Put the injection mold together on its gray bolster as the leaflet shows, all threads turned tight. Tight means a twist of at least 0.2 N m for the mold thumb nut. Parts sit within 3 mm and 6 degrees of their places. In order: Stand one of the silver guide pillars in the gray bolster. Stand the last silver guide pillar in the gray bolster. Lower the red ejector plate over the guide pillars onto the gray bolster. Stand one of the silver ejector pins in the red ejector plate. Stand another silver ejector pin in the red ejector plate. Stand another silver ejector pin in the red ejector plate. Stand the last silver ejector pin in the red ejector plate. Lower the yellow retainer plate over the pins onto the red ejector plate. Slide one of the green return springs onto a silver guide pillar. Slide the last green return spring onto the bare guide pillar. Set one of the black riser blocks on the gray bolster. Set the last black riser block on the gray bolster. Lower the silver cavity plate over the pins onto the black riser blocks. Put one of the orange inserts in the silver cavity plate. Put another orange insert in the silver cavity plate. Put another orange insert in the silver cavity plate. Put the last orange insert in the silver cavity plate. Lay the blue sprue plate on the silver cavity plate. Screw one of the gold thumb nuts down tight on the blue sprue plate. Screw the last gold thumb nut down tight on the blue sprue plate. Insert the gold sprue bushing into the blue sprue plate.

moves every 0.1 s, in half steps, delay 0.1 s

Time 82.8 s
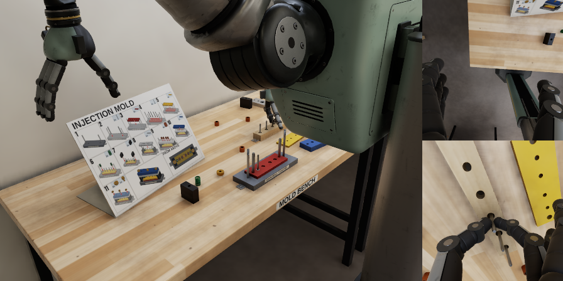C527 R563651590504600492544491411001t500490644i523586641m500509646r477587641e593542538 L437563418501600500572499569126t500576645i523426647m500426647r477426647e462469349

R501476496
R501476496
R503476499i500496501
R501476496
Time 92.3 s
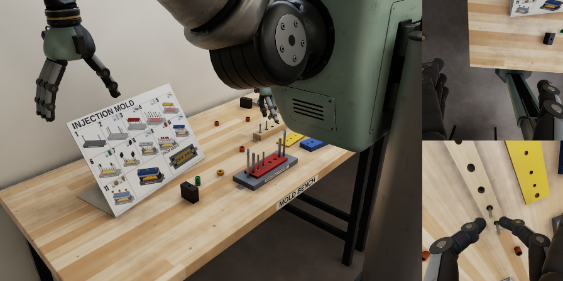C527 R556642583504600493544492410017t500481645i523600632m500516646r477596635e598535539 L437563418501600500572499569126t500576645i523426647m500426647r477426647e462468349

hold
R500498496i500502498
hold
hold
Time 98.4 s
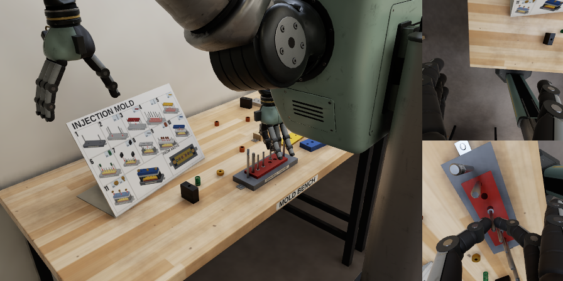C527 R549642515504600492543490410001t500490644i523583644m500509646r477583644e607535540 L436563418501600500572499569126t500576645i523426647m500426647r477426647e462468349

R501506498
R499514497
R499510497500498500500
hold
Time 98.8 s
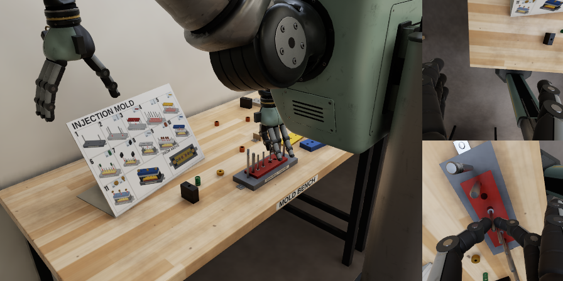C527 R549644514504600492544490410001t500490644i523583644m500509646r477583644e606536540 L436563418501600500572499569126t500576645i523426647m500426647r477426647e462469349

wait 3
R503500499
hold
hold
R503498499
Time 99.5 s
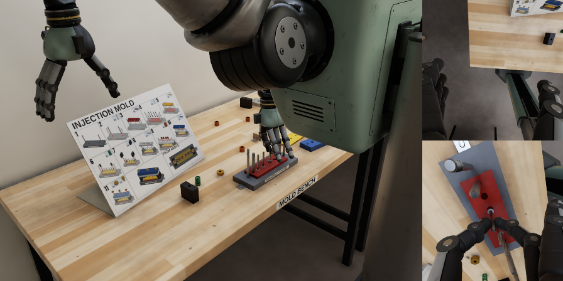C527 R549644514505600492544490411001t500490644i523583644m500509646r477583644e606536540 L436563418501600500572499569126t500576645i523426647m500426647r477426647e462469349

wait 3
R503500499
hold
R503502499
R503504499
R503506499
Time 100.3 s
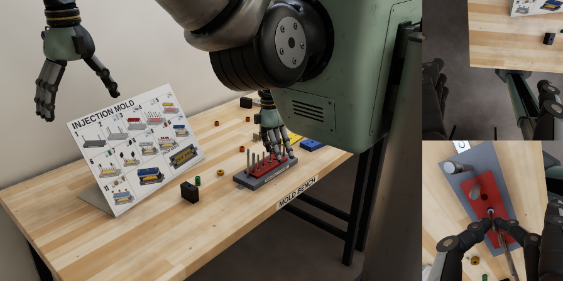C527 R549645514505600492544490411001t500490644i523583644m500509646r477583644e606536540 L436563418501600500572499569126t500576645i523426647m500426647r477426647e462469349

hold
hold
hold
R501502498
R501504498
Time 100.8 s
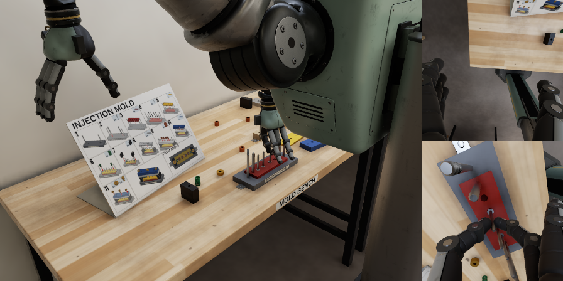C527 R549646514505600491544490411001t500490644i523583644m500509646r477583644e606537540 L436563418501600500572499569126t500576645i523426647m500426647r477426647e462469349

hold
Rt500505498i500505497m500492497r500505497
Rt500502499i500502499m500497499r500502499
Rt500499500i500499500m500501500r500500501
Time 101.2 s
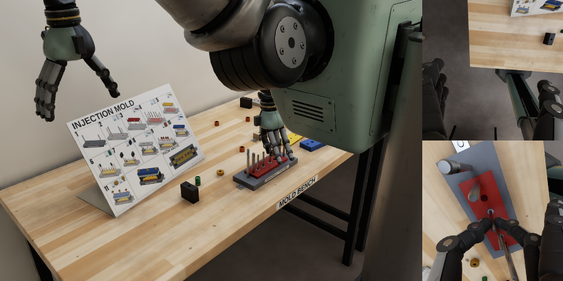C527 R549646514505600492544490411001t500490644i523584643m500509646r477583644e606537540 L436563418501600500572499569126t500576645i523426647m500426647r477426647e462469349

Ri500499501
Rt500499500m500501500
Rt500499500r500501500
Rt500496500i500504498m500503500r500505497
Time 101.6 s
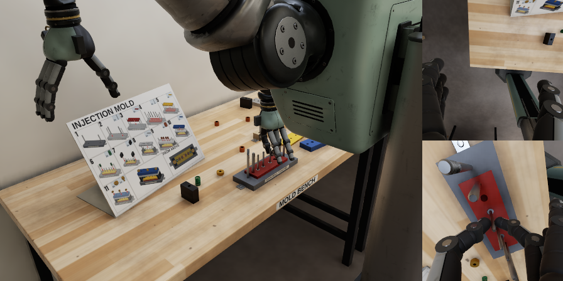C527 R549646514505600492544490411005t500488644i523583643m500511646r477582644e606537540 L436563418501600500572499569126t500576645i523426647m500426647r477426647e462469349

Rt500496500i500504497
Ri500506496r500506496
Ri500510493m500502500r500511493
Ri500509494r500512492
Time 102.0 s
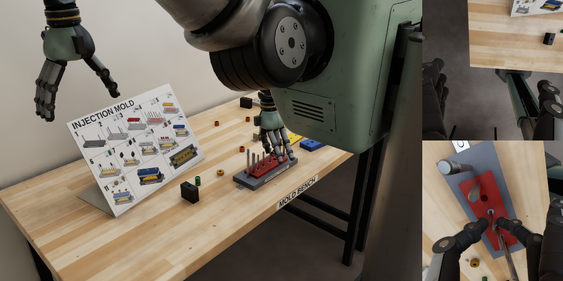C527 R549646514505600492544490411011t500485644i523586642m500513646r477588640e606537540 L436563418501600500572499569126t500576645i523426647m500426647r477426647e462469349

Rt500499500i500512491r500510492
Rr500507494
Ri500507494
Rr500505495
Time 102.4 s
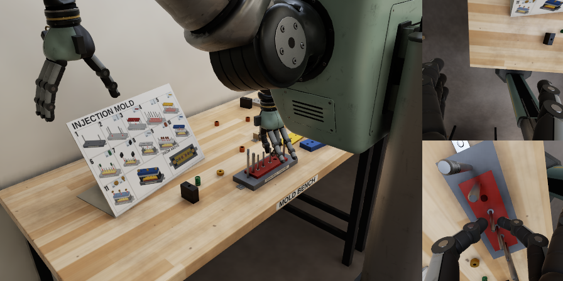C527 R549646514505600492544490411013t500484645i523598633m500514646r477598633e606537540 L436563418501600500572499569126t500576645i523426647m500426647r477426647e462469349

R502496501i500504496r500504496
R502476501
R502454501
R502434505
R503426519r500507494
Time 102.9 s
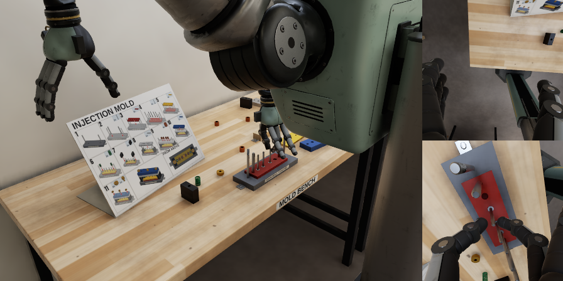C527 R549641515504600492544491411013t500484645i523598634m500514646r477598633e607535540 L436563418501600500572499569126t500576645i523426647m500426647r477426647e462468349

R501432546e521460502
R499446571t500498500i500504496m500503500r500504496e519464501
R499462588r500501499e513474499
R500478597500502500500e501470498
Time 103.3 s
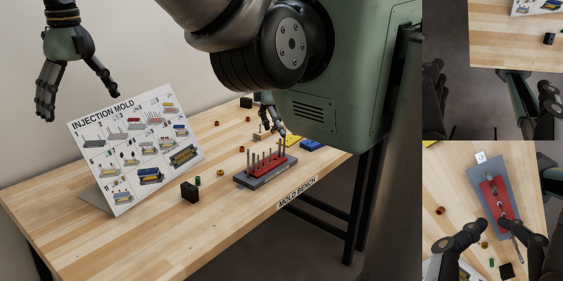C527 R549627524504600491544491411014t500483645i523597634m500515646r477603629e612527540 L436563418501600500572499569126t500576645i523426647m500426647r477426647e462468349

R499488599r500503497e487474499
R496492600r500503498
R500504597i500504497
R500508597502500501500r500501499
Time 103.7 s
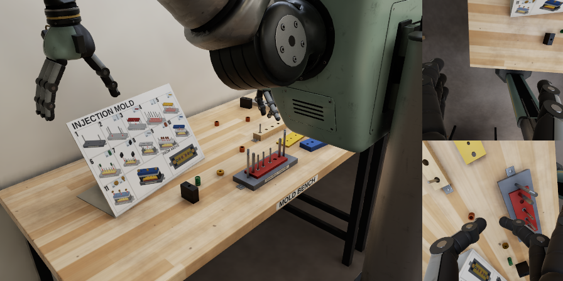C527 R549624546504599491544490411017t500482645i523597634m500517646r477602630e611522540 L437562418501600500572500569126t500576645i523426647m500426647r477426647e462468349

R498516596
R498528590i500504496
R499550577
R498564558i500504497
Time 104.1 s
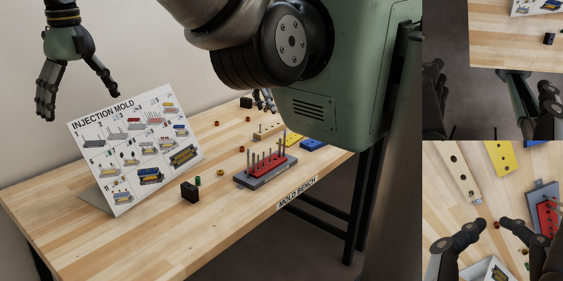C527 R549628568504600491544490411018t500482645i523600632m500517646r477603629e603524540 L437563418501600500572499569126t500576645i523426647m500426647r477426647e462468349

R500562532i500503498
R503550510i500503497
R503526499
R501506496i500502498
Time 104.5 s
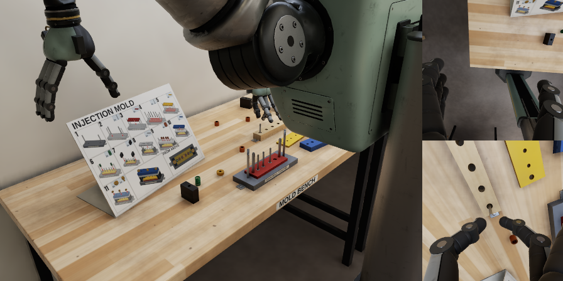C527 R549641576504600491544490411018t500482645i523601630m500517646r477603629e595533539 L436563418501600500572499569126t500576645i523426647m500426647r477426647e462468349

hold
hold
hold
hold
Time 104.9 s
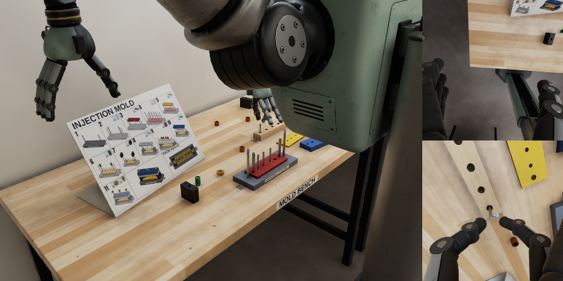C527 R549642576504600492544491411018t500482645i523601631m500517646r477603629e595533539 L437563418501600500572499569126t500576645i523426647m500426647r477426647e462468349

R501504496
R500510496501500503500
R500526496
R503540497
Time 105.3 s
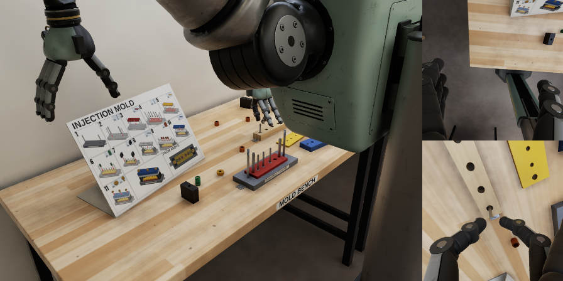C527 R548644576503600492544492410018t500482645i523601631m500517646r477603629e595534539 L436563418501600500572499569126t500576645i523426647m500426647r477426647e462468349

R503538499
R501522498
R501508498
hold
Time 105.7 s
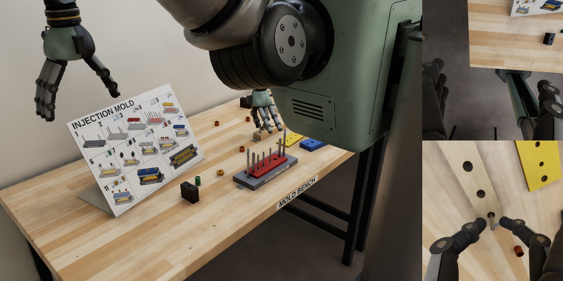C527 R548651576503600492544492411018t500482645i523601631m500517646r477603629e593538539 L436563418501600500572499569126t500576645i523426647m500426647r477426647e462468349

hold
Rt500501500i500502498m500499500
Rt500504500m500496500
hold
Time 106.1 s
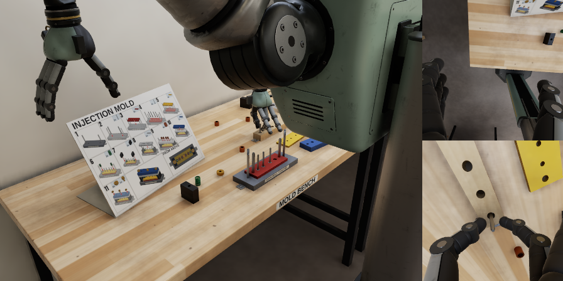C527 R549651576503600492544492410017t500482645i523601631m500517646r477603629e593539539 L437563418501600500572499569126t500576645i523426647m500426647r477426647e462468349

Rt500504500i500502498m500496500
Rt500504500m500496500
Rt500504500m500496500
Rt500504500m500496500
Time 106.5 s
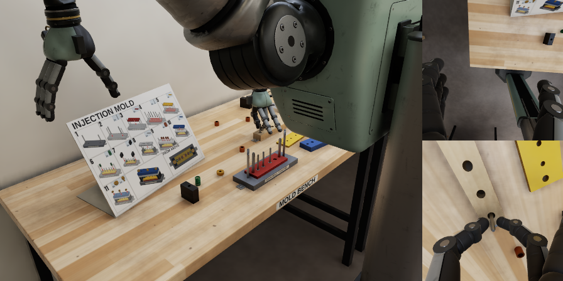C527 R548651576503600492544492410009t500486645i523600631m500513646r477603629e593539539 L436563418501600500572499569126t500576645i523426647m500426647r477426647e462468349

Rt500504500m500496500
Rt500500501m500499500
Rt500502499i500502498m500495498r500499501
Rt500505497i500499501m500490495r500495504
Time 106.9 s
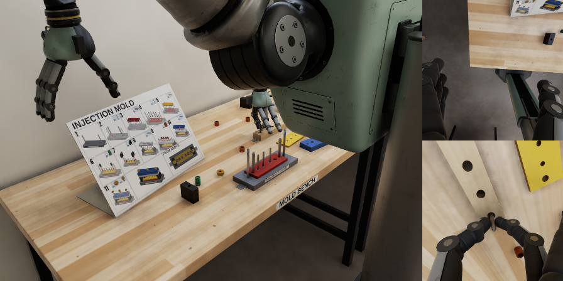C527 R548651576503600492544492410004t500489645i523600632m500510647r477603629e593539539 L437563418501600500572499569126t500576645i523426647m500426647r477426647e462468349

Rt500507496i500495504m500488494r500494505
Ri500493505r500494505
Rt500507497i500493505m500490496r500494505
Ri500493505r500494505
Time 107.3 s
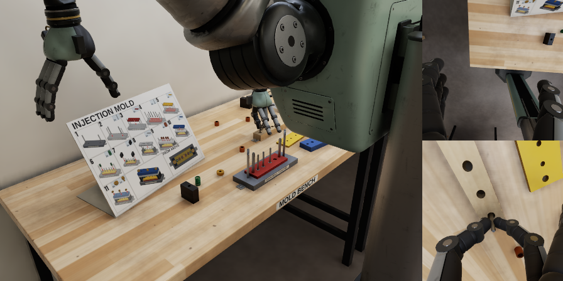C527 R549651576503600492544492410001t500490644i523594636m500508646r477597634e593539539 L437563418501600500572499569126t500576645i523426647m500426647r477426647e462468349

Ri500493504r500493505
Ri500493504
hold
R501490496i500494503m500489496r500497502
